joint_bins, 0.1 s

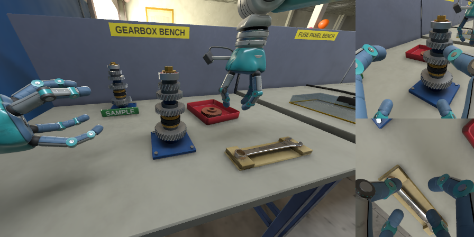R joints 70 83 -69 127 -87 81 -26, 363 -321 149, 0 0 -100, -7 -100 0, 46, tips 0 -30 123, 30 0 123, 0 30 123, -30 0 123. L joints 33 46 -53 117 -129 4 -44, 438 30 170, 43 -90 -1, -64 -31 70, 90, tips 0 52 123, 51 0 123, 0 -51 124, -51 0 123. Torso joints 437. Base. Camera 158 -41 259, 79 -40 -46, -45 -89 0

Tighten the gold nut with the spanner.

123 130 127 129 123 124 98 92 128 128 128 128 128 128 128 128 128 128 128 128 128 128 128 128 128 128 128 182 128 128 128 128 128 128 128 128 128 128 128 128 128 128 128 128
